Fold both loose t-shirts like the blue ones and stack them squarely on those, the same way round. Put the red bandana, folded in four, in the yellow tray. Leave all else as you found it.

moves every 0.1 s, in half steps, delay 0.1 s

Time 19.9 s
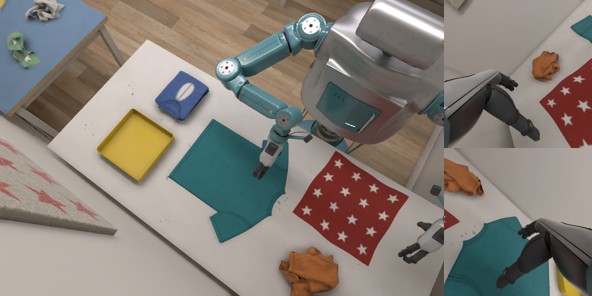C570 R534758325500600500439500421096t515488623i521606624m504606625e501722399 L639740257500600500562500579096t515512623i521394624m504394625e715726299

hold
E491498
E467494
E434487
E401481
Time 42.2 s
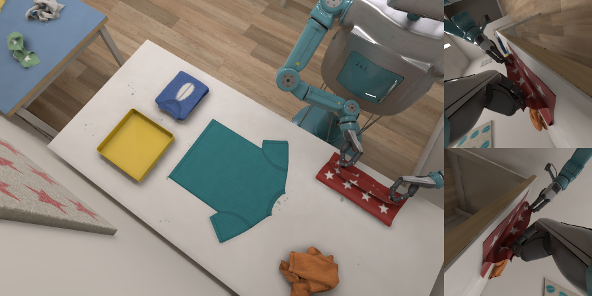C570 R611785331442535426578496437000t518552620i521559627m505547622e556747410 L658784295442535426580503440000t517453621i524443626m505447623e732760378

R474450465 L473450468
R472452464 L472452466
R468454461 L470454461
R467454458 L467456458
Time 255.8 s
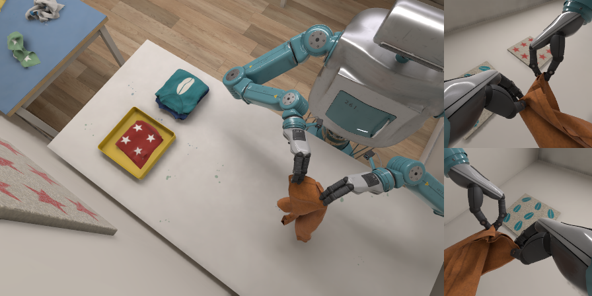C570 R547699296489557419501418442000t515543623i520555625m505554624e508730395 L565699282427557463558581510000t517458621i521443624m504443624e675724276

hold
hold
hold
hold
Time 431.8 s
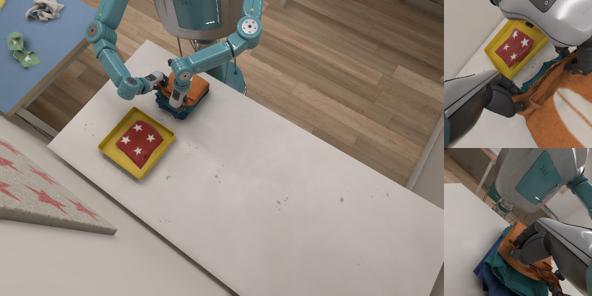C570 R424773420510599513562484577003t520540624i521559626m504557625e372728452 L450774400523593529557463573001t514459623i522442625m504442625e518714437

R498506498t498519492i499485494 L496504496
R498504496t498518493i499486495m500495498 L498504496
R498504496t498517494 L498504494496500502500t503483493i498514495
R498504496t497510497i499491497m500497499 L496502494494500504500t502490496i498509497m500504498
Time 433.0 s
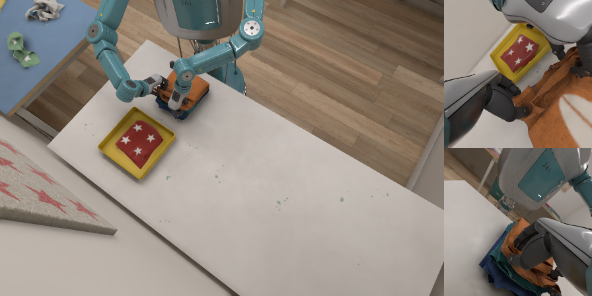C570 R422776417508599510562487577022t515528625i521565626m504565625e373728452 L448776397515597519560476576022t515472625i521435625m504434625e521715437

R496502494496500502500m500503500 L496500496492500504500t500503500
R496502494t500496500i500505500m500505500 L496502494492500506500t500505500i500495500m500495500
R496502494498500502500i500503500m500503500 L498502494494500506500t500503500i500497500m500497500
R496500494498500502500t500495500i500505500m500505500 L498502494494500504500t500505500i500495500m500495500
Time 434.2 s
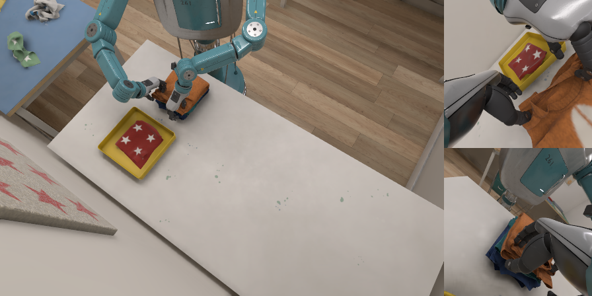C570 R418775412503600504566495575041t515519624i521575626m504575626e372725451 L444775392505600507561491578043t515482625i521424626m504424625e523717437

R498492498498508502500m500501500 L500492498496502504500
R498490500498510500500 L500490498496504502500
R500486504498512502500t501499500i500501500 L502486498496506502500t500501500i500499500m500499500
R500482506500514502500 L504480498496508502500
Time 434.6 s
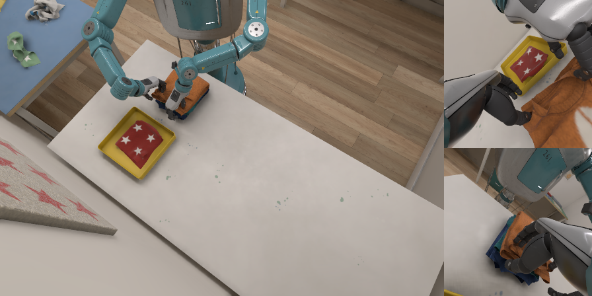C570 R418773413501600502571498570042t515518624i521576626m504576626e369724452 L444773391503600504564495577043t515482625i521424626m504424625e525716437

R500478506500514500500m500501500 L506478500498508502500
R500474508498514500500t500499500 L504476500498508502500
R498472510498514502500i500501500 L506472500498506502500
R500468512500514502500 L508468500498506502500
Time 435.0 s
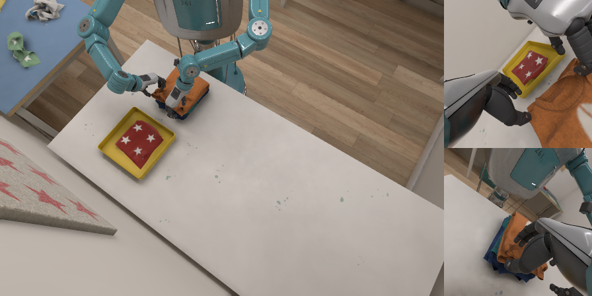C570 R418768414500600501578499563044t515517624i521576626m504577626e364723455 L445768391502600502568497573045t515483625i521423626m504423625e528714436

R502468514500514500500t500499500 L510466500498506502500
R502470514500512500500 L508470500498506502500
R502474512500510500500 L508474500498506502500e514482498
R502478508500508500500 L506478502
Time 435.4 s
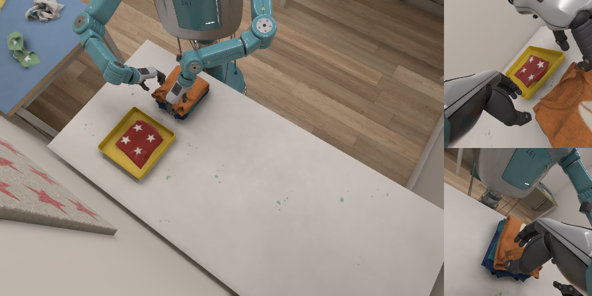C570 R418761417500600500583500555045t515517624i521577626m504577626e360721457 L447761391501600500571499570045t515483625i521423626m504423625e531711436

R502484508500506500500 L506484502500502502500
hold
hold
hold
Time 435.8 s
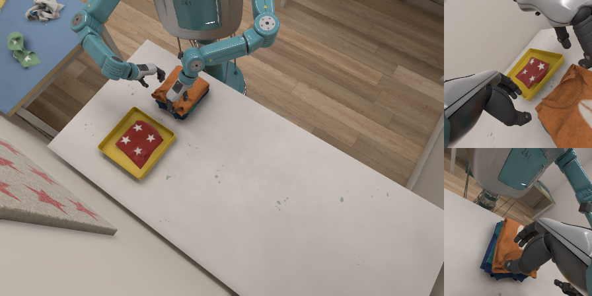C570 R419759418500600500585500553045t515517624i521577626m504577626e359721458 L448759391500600500572500570045t515483625i521423626m504423625e533710436

R504506496 L502498500t500501500i500499500m501499500
R508512494 L506498500t500502500
R512520490 L510496500498498500500i500499500m500499500
R514522488 L514496502i500498500m500498500
R512524488 L516496502500498500500
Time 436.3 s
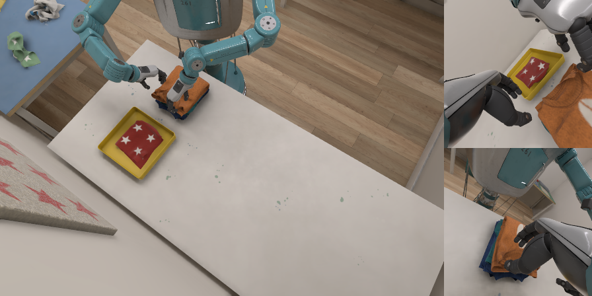C570 R420762416500600501585500553045t515517624i521577626m504577626e362722456 L449758391500600499571501570047t515484625i521422626m504422625e535710436

R512524488i500499500 L518494502500498500500t501502500i500498500m500498500
R510526488 L522494501500496500500
R506524490 L524492503498496502500t500502500i500498500m500498500
R502524492 L526492503498496502500t500502500i500498500
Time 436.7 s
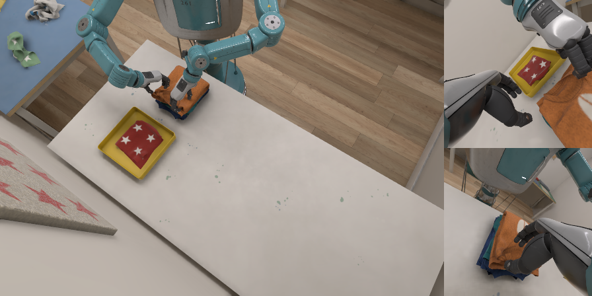C570 R423767414500600501585500553045t515517624i521576626m504577626e365724455 L453757392499600499570501572051t515486625i521420626m504420625e539710437

R500524494 L528492503500496500500t500502500i500498500m500498500
R498524494 L530492505500496500500t500503500i500498500m500498500
R496522492 L530492505498496500500i500498500m500498500
R494518492 L532492505498496502500t500503500i500497500m500497500
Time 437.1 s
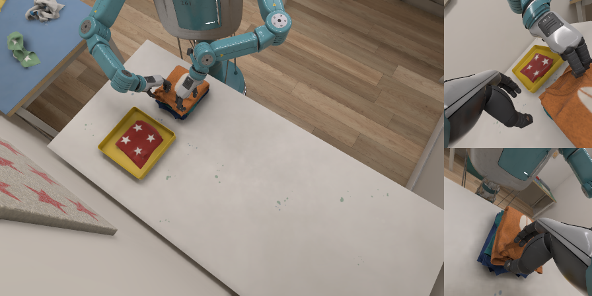C570 R422772412500600501585500553045t515517624i521576626m504577626e366726455 L459755393499600498568502574055t515489625i521418626m504418625e546709438

R494516490 L532492507500496502500
R492510490 L530494509500494500500t500503500i500497500m500497500
R492506490 L530494509500494500500t500503500e530492509
R490502488 L530494509498496502500t500503500i500497500m500497500e530492509
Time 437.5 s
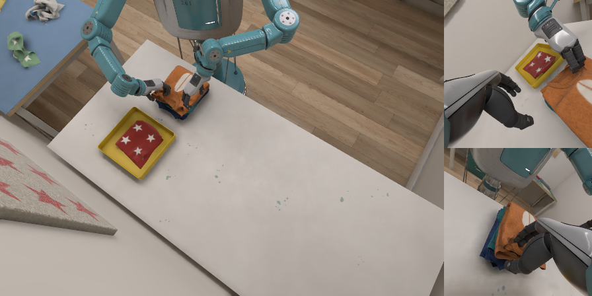C570 R421775410500600501585500553045t515517624i521576626m504577626e367726454 L466754394498600497565504576061t515491625i521415626m504415625e552709440

R490502488 L530494509498496502500t500503500i500497500m500497500
R490502486 L530498509500496500500t500503500i500497500m500497500
R490500484 L528498511500494500500t500503500i500497500m500497500
R490500486 L528498513
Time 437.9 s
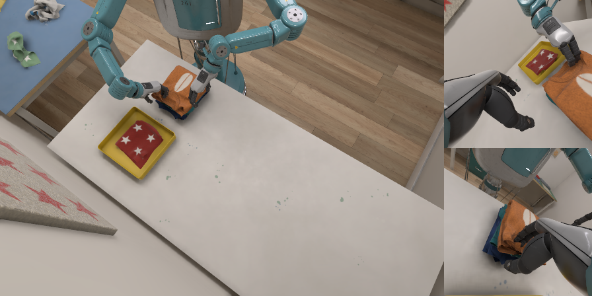C570 R419776408500600501585500553045t515517624i521576626m504577626e369726453 L472753396497600496562505578068t515495625i521411626m504411625e559708443

R490500486 L528498513498496502500t500502500i500498500m500498500
R490500486 L528498513498494502500
R488500484 L528498513498494500500t500502500i500499500m500498500
R488500484498502500500 L528498513500494500500i500499500m500499500
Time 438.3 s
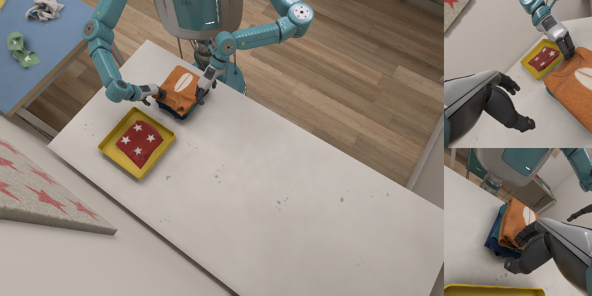C570 R416776405500600501585500553045t515517624i521576626m504577626e370725452 L478752399496600494559507581072t515497625i521409626m504409625e565708446

R488498484498506500500i500501500m500501500 L526498513500494500500t500502500i500498500m500498500
R488494482500514500500e498488498 L526498513498494502500m500499500
R488490480500520500500t500498500i500502500m500502500e492486500 L528500515498494502500t500502500i500498500m500498500
R490486480500522500500 L528500515m500499500
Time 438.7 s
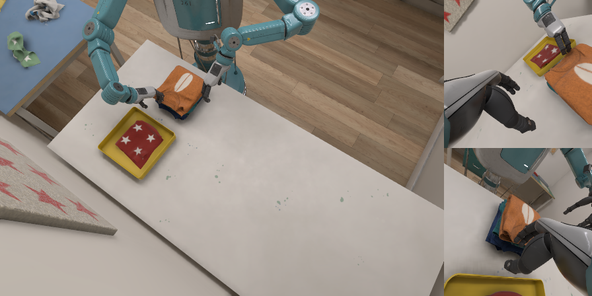C570 R414775401500600500588500547046t515517624i521577626m504578626e370723452 L484752402495600493555508583076t515499625i521407626m504407625e570709450

R490486480500524500500t500498500i500502500m500502500 L528500515500496500500t500502500m500498500
R490482480500524500500 L528498515498494500500i500499500m500499500
R490484480500524500500t500498500i500502500 L528500517498494500500i500498500m500498500
R492488480500524500500m500501500 L528500517498494500500t500501500m500499500
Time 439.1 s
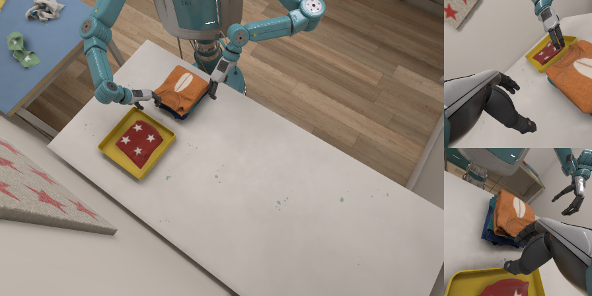C570 R412772397500600500595500531050t515515624i521579626m504580626e368722452 L490752405495600492552510585080t515501625i521406626m504406625e576709454

R492494480500524500500t500498500i500502500m500502500 L528500517500494500500t500501500i500498500m500498500
R494498480498528500500 L528498517500494500500
R494500482498530500500t500498500i500502500 L526498519498494502500t500502500i500499500m500498500
R494502482500530500500 L526500519498494502500
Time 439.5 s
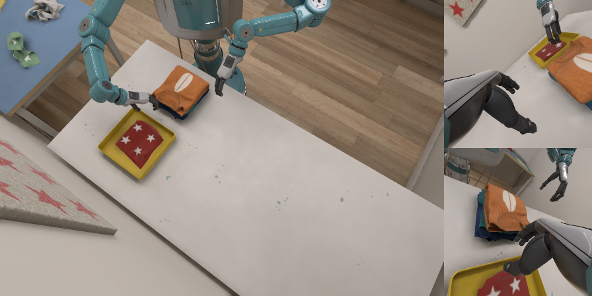C570 R410771392500600500599500512053t515513624i521581626m504581626e366722453 L496752409495599491548511587083t515502625i521404626m504404625e581709459

R494506482500532500500t500498500i500502500m500501500 L526500519498496500500i500499500
R496508482500532500500 L526500519498496500500m500499500
R496508482500532500500t500498500i500502500m500502500 L524500519500494502500t501501500i500499500m500499500e521490524
R496510482500532500500 L522500517m500499500
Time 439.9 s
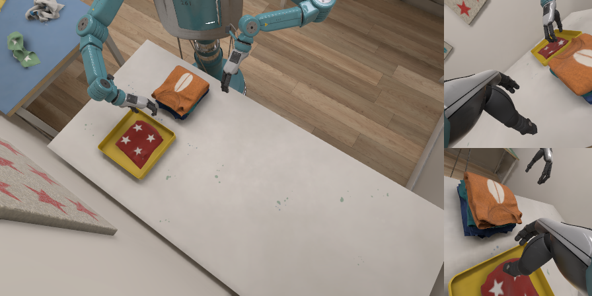C570 R409772389500600500599500489056t515511624i522583626m504582626e364723455 L502752413495599489545513588086t515504625i521403626m504403625e586708464

R496512482500530500500m500502500 L520500516498496500500t500501500i500499500m500499500
R498514482498530500500 L518500516498496500500m500499500
R498516482498530500500t500499500i500501500 L514500516500496500500t500501500m500499500
R498516484500528500500m500501500e494500506 L512500512
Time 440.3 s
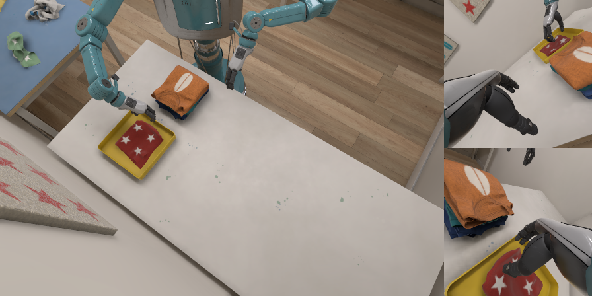C570 R408774385500600500594500466059t515510624i522584626m504584626e362725457 L506751417494599488542514590088t515505625i522401626m504402625e589707469

R500516486500522500500t500498500 L510500510500498500500
R500512490498518500500 L510500508
R502510494500514500500 L506502506500498500500
R500506496 L504500504
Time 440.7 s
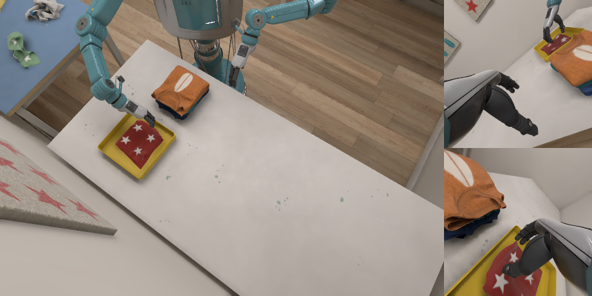C570 R408777382500600500588500452061t515508625i522584626m504585626e362725458 L508751419494599488541514590089t515506624i522401626m504401625e591707471

R500502498500502500500
L500500500
hold
hold
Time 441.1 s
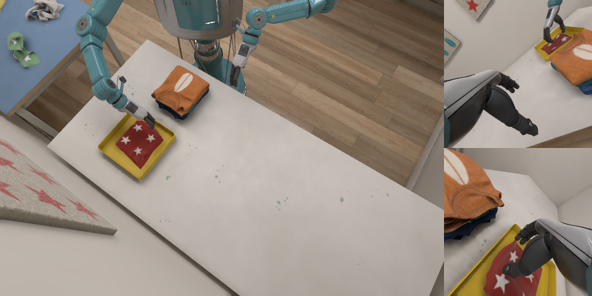C570 R408778382500600500587500450061t515508625i522584626m504585626e362725458 L508752419494599488540514591089t515506624i522401626m504401625e591707471

hold
R494502498498502498500t500501500
R486502496496504494500t500502500i500499500m500499500
R478502497492504490500t501504500i499497500m500498500
R472504495490506488500t500502500i500498500
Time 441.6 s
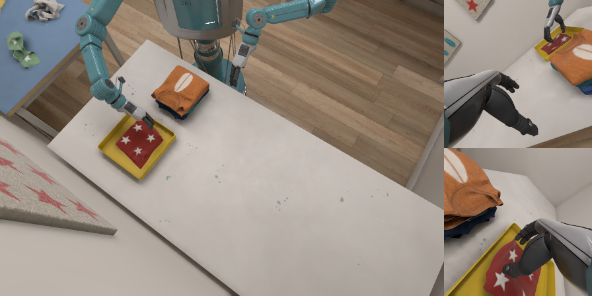C570 R405778381504600497586495448059t515510625i521583626m504584626e360726460 L508752419494599488540514591089t515506624i522401626m504401625e591707471

R466506493488508486500t500504500i500497500m500498500
R460506491488510484500t501510499i500494499m500496499
R460504491488510482500t500502500i500498500m500499500
R460504489486510482500t500508499i500494499m500496499
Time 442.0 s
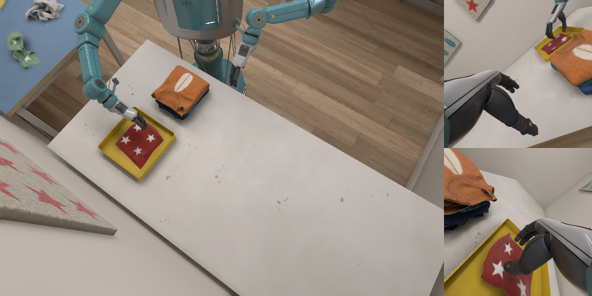C570 R398779379515598488581481444048t516517624i521578625m504581625e357729465 L508752419494599488540514591089t515506624i522401626m504401625e591707471

R460506489486510482500t500497500i500501500m500499500
R460508491486510484500t500499500i500500501m500498500
R460508491486510484500i500502501
R460506491486510484500t500500501i500499500m500498500
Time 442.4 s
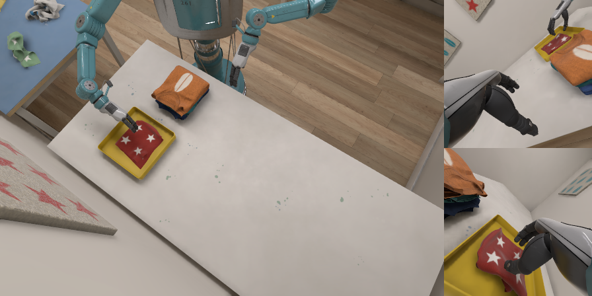C570 R390780376525594476573465441048t515516624i521579626m504579625e355734470 L508752419494599488540514591089t515506624i522401626m504401625e591707471

R460506491486510482500t500504500i500497499m500499500
R460508491486510482500t500502500m500498500
R460508491488510482500t500504499i500497500
R462506491488510484500t500509499i500494500m500496500
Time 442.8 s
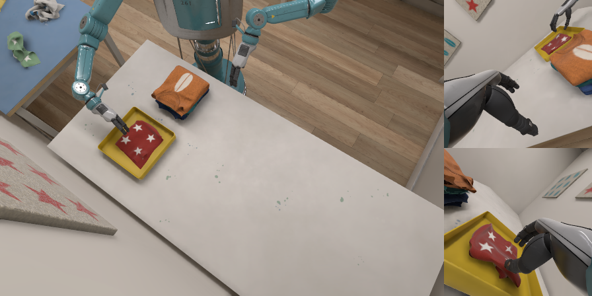C570 R382781374535587465563450440043t515519624i521576625m504577625e357738472 L508752419494599488540514591089t515506624i522401626m504401625e591707471

R466506491488510486500t500501500i500500501m500499500
R470506493488508488500t500505500i500497500m500497500
R476506495492506490500t500496500i500502500m500499500
R484504496496504492500t500497500
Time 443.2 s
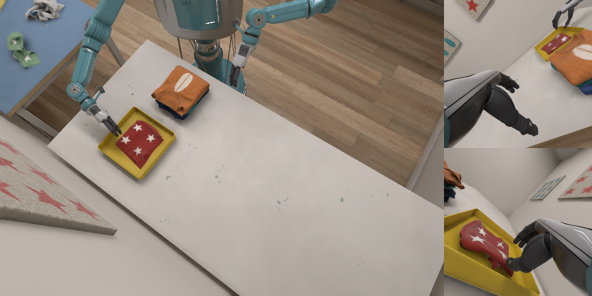C570 R375782372540580456555440441035t515523624i521573625m504574625e360740470 L508752419494599488540514591089t515506624i522401626m504401625e591707471

R492500498498502496500
hold
hold
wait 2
R500498498500504502500t500498500i500502500m500502500
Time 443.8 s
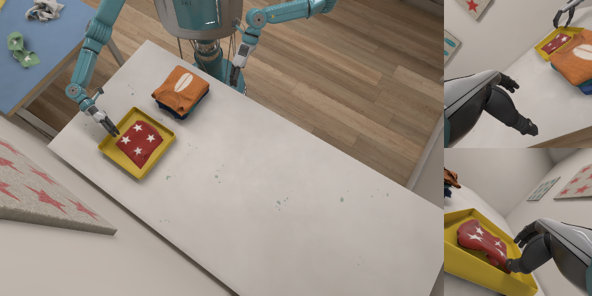C570 R374782372541579455553439441040t515520624i521575625m504574625e361740470 L508752419494599488540514591089t515506624i522401626m504401625e591707471

R502496498502506502500t500496500i500503500m500503500
R504496498504508502500t500496500i500503500m500504500
R504494498504508502500i500502500e482498516
R504494498504508502500t500496500i500504500m500504500
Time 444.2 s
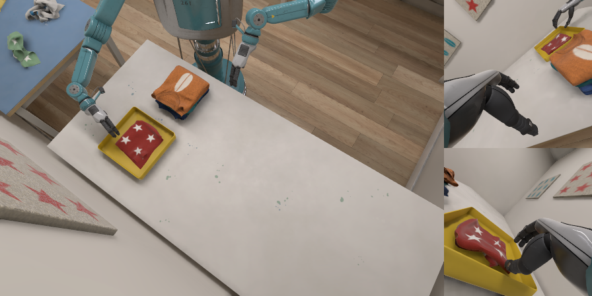C570 R375781371538580454551441438046t515516624i521577625m504577625e358741473 L508752419494599488540514591089t515506624i522401626m504401625e591707471

R506496496502510502500t500497500i500502500m500502500
R506496496502510504500t500495500i500505500m500504500
R506498496504508504500t500498500i500502500m500502500
R504498496504508502500t500495500i500505500m500505500
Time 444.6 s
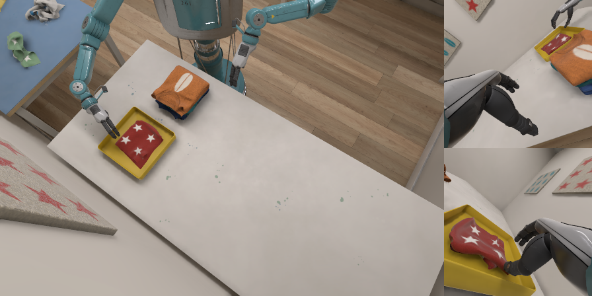C570 R376781370533582454548443433054t515512624i521581625m504581625e355740476 L508752419494599488540514591089t515506624i522401626m504401625e591707471

R506498496504510502500t500498500i500502500m500502500
R508498496504510502500t500495500i500505500m500505500
R506500496502510502500t500498500i500502500m500502500
R506500494502512502500t500494500i500506500m500506500
